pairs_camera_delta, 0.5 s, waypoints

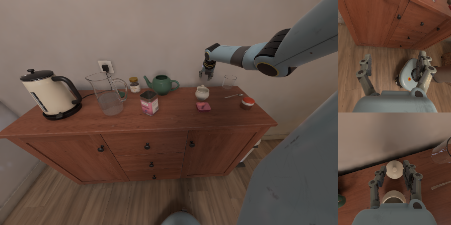R 250 -249 792, 12 24 96, 98 13 -15, 44. L -514 355 209, 26 -9 96, 94 -20 -28, 104. Camera 1231, 0 -76 -66

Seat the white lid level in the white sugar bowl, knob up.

R: position x=+1 y=+6 z=+6 rotation rx=-0.1 ry=+0.0 rz=+0.0 | L: position x=+0 y=+6 z=+5
